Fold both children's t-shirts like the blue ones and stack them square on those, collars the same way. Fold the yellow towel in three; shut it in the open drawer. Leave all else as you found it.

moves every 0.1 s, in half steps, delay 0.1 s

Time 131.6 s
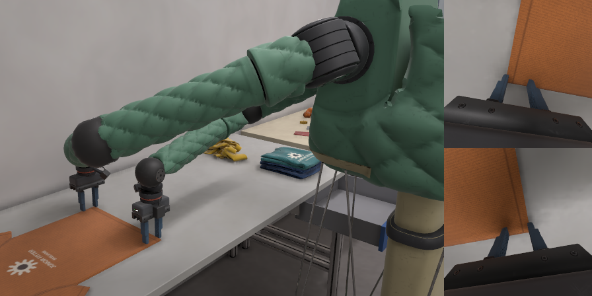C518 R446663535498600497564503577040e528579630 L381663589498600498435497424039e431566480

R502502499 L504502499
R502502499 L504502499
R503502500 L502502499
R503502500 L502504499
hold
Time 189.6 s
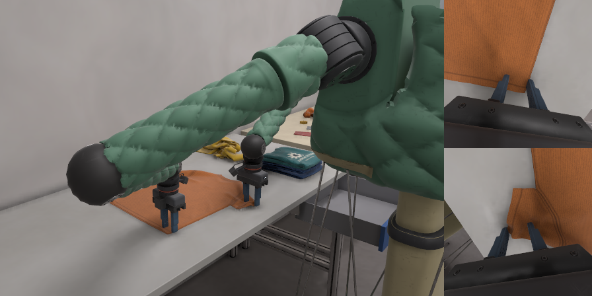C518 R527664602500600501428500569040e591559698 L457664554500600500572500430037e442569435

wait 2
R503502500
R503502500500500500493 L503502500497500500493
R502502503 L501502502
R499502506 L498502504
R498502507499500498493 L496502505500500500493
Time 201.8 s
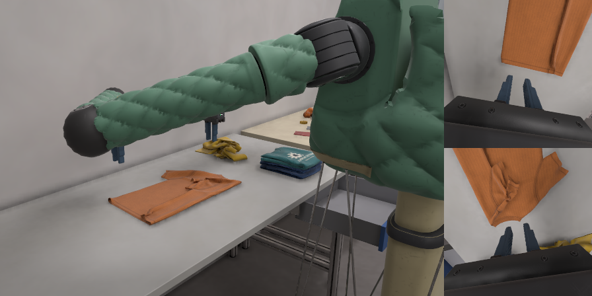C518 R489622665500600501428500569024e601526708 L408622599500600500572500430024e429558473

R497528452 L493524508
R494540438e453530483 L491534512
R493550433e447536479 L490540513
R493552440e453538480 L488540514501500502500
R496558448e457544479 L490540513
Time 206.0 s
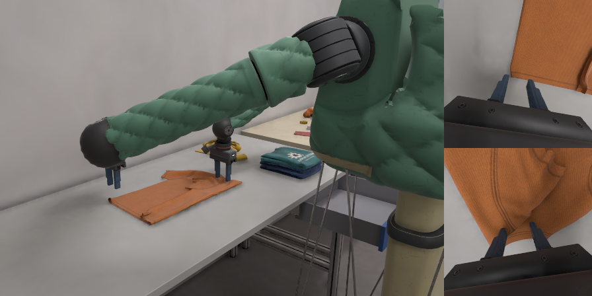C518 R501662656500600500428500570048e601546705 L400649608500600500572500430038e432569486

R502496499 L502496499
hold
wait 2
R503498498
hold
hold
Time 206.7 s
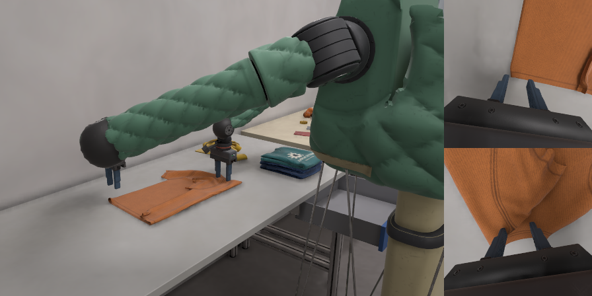C518 R501662657500600500428500570048e602546705 L400649608500600500572500430038e432569486

hold
R500488503500500500493
R496474505
R491458512500500500493e486478501
R485448516502500499495e483474500
R474454522e480486497
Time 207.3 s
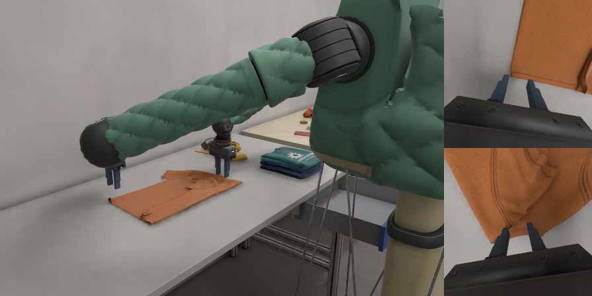C518 R500657658500600500428500570037e602542706 L400649608500600500572500430038e432569486

R467464527e476492495
R460472527e470494493
R451474528e459496488
R447476529e455500486
R444478529e450506482
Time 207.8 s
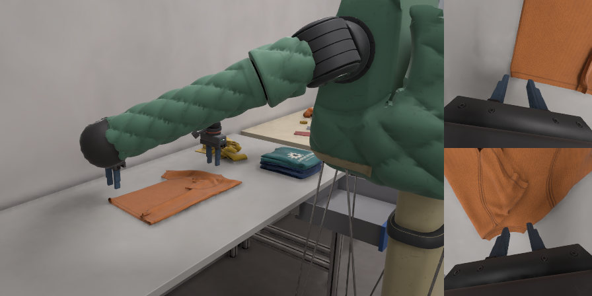C518 R489647665500600500428500570036e597538705 L400649608500600500572500430038e432569486

R435480530e442508478
R428482531e437508475
R421486531e430514469
R419488532e427518465
R419492532e423520460
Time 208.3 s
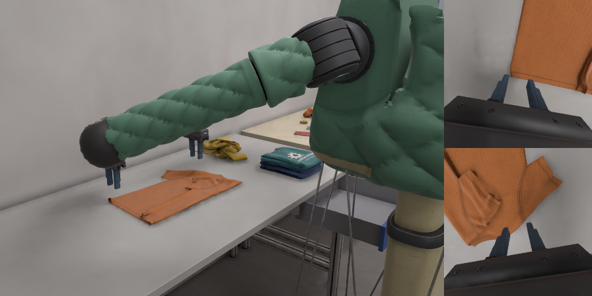C518 R470643674501600500428500570036e584537701 L400649608500600500572500430038e432569486

R424494529e424524457
R445496520e438522464
R470496513e458516474
R488496507
hold
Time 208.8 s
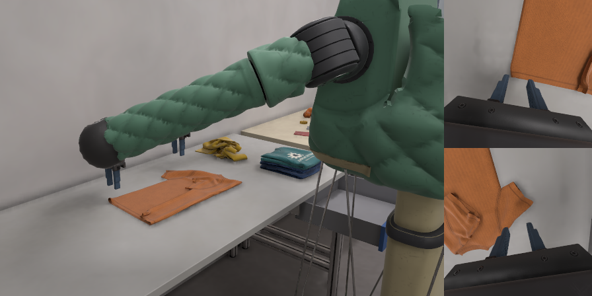C518 R452642680501600500428501570036e570539694 L400650608500600500572500430038e432569486

hold
R503498498
R500498497
R496502495 L503502500
R490510493 L503506500
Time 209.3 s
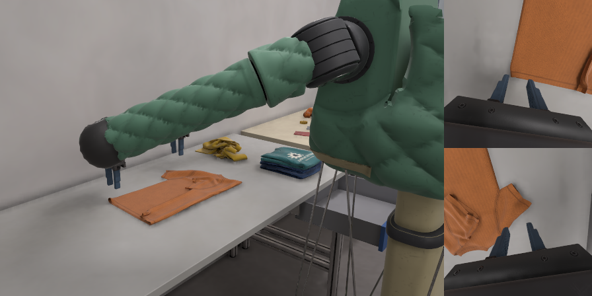C518 R451642681500600501428500570036e569539693 L400649607500600500572500430038e432569486

R480520487498500501500 L501514502
R475526483 L501520502498498501500
R477530485 L503522500
R479532485 L503520500
R487534490 L502520499e506510528
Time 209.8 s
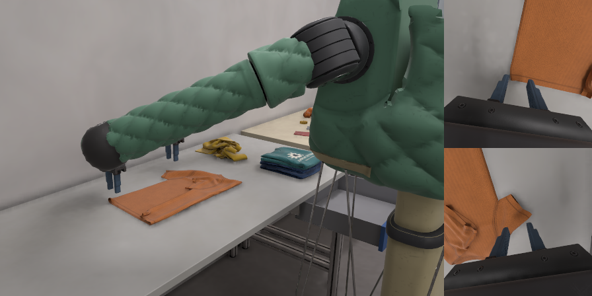C518 R445649677500600500428500569036e563544688 L400654608500600500572500431038e433571488

R491534492 L503520500
R496538495e468536467 L503520500
R498538497e471536467 L504522499
R499528498e476534471 L503516500
R503520500e478532474 L503510500
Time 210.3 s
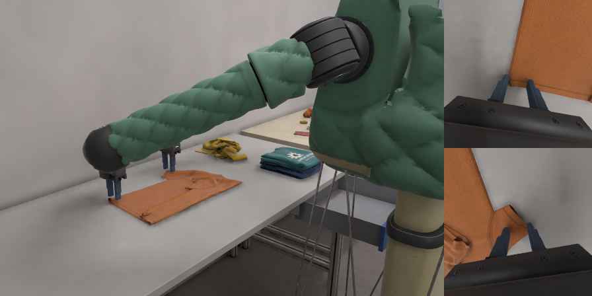C518 R442660675500600500428500570036e559551683 L399661608500600500572500431038e434573489

R504510499e482522479
hold
R503496500
hold
hold
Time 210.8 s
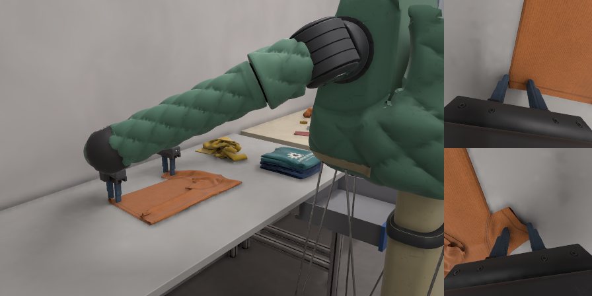C518 R442663675500600500428500570036e558553682 L400663608500600500572500431038e435574489

hold
L503498500
R503500500 L503500500
R503504500 L503502500
R503504498 L502502499
R504504499 L502502499
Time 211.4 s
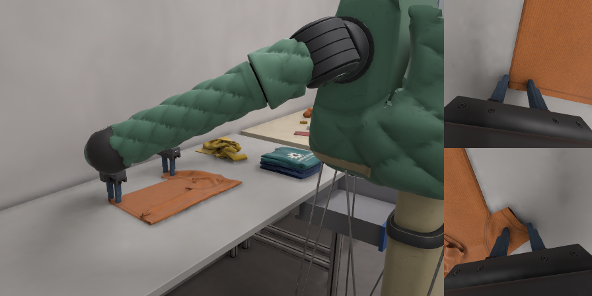C518 R442664675500600500428500570036e558553682 L399664608500600500572500431038e435574490

L503504500
R503504500 L503504500
hold
hold
hold
L503504498500500500500
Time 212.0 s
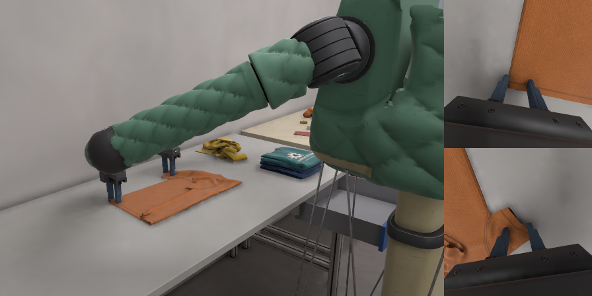C518 R442664675500600500428501570036e557554681 L399664608500600500572500431038e435575490

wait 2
R503504498501500502493 L503504498501500502493
R506504495 L506502495
R508502494 L508502494500500500493
R509502496500500500493 L508504494
R511504494 L508502494500500500493
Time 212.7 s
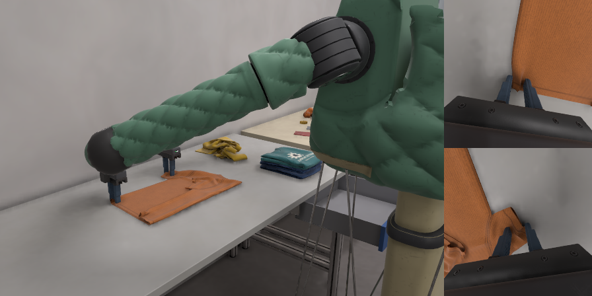C518 R443664675500600500428500570029e558553682 L400664607500600499572500431024e435575490

R511504494501500502493 L510502493
R510502493 L510504493501500502493
R509504496500500500494 L510502493
R508504497 L508504494500500500496
R506504498500500500497
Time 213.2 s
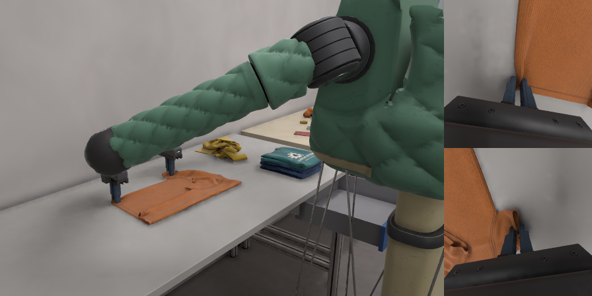C518 R444664673500600500428500570008e559553683 L401664606500600500572500431010e435575487

L503504498500500500497
R506504501500500500497
hold
R504504499
R504504499500500500504
L503502498498500501504
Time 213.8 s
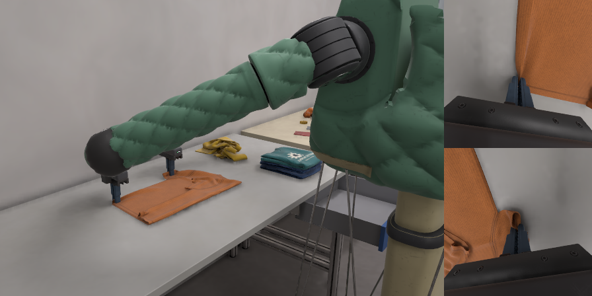C518 R444664673500600500428500570003e559553683 L402664606500600500572500431004e435575487

hold
hold
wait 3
R506482498501498502500 L506494498501500502500
R509460496504498505500 L505486496504500502500
R512448493505500506500 L506480495505500504500
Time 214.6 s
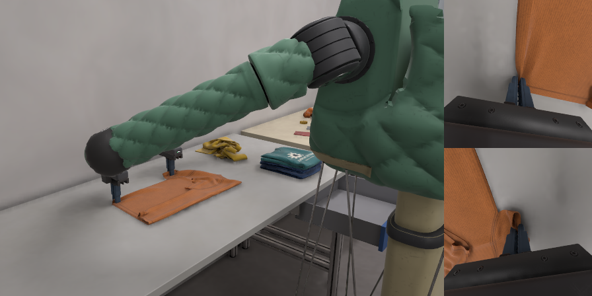C518 R445663673500600500428499569003e560552684 L402664606499600500572501431004e435575487

R516450491505500504500 L508478494505500504500
R518452487505500504500e499478506 L509480496504500505500
R521456482504500505500e503480508 L508482494505500506500
R526458481504500505500e507482510 L510484493506500505500
R531462477504500505500 L510486490505500504500
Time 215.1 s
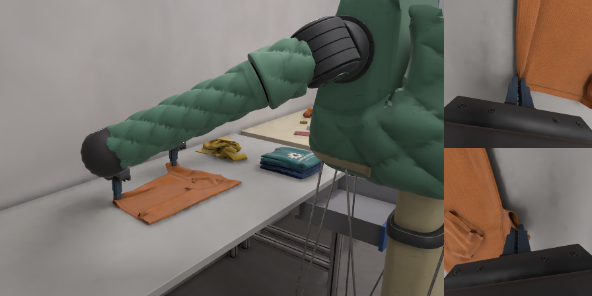C518 R448650670495600505428492569003e566543690 L403659604495600505572507431004e434573481

R531464477504500505500 L511486492504500505500
R534468475504500505500 L513484490504500505500
R537474470505500504500 L514486489504500505500
R537478470505500504500 L514488489506500505500
R537482470504500505500e509496506 L516492488506500505500
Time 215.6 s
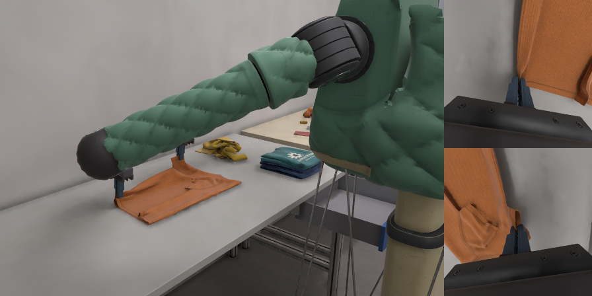C518 R457641663490599510429486569003e573537696 L406656602491599509571513431004e434572475

R539486469504500505500e509494506 L515492487504500505500
R539492469504500505500e508500504 L514494489504500505500
R541498467504500505500 L514496489504500505500
R539502469505500504500 L515496487504500505500
R539506469505500504500 L515496487505500504500
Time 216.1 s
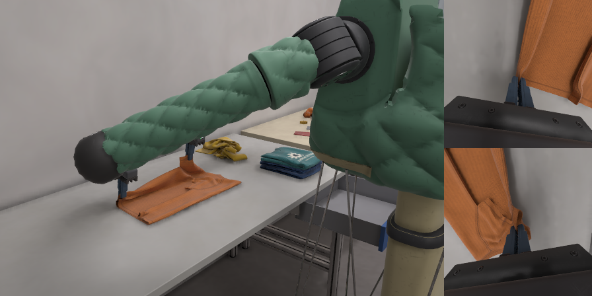C518 R467639654485598513429480568003e579534699 L409655598486598513571519432004e435572468

R536510471504500505500 L514500489506500505500
R536516471504500505500 L513502490505500506500
R533522473504500505500e498516497 L513504490504500505500
R531526477505500504500 L511504492504500505500
R526526481505500504500 L510506493504500505500
